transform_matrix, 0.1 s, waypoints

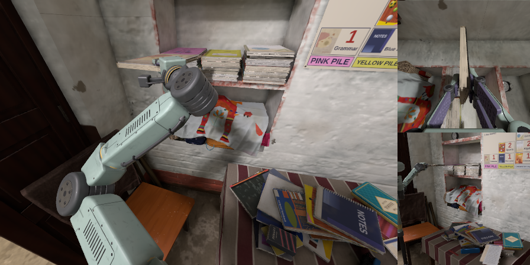R 736 115 711, 90 44 0, 0 0 100, 16. Base. Head 0 36. Camera 244 0 816, 81 0 -59, 0 -100 0
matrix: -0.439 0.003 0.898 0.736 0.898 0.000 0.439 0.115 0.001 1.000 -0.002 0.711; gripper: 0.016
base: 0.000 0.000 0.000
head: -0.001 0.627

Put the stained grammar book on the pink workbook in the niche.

matrix: -0.438 -0.010 0.899 0.766 0.899 -0.004 0.438 0.115 -0.001 1.000 0.011 0.721; gripper: 0.000
head: -0.001 0.623
